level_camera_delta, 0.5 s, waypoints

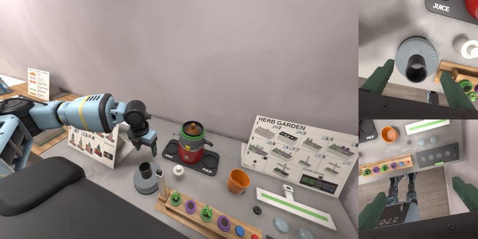R 353 78 83, 0 100 0, 92 0 -40, 110. L -149 448 344, 1 100 0, 92 -1 -38, 78. Base. Head 23 38. Camera 1423, 0 62 79, 100 0 0

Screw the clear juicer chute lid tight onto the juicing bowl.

R500500499 L477529455500500500500 B500500500
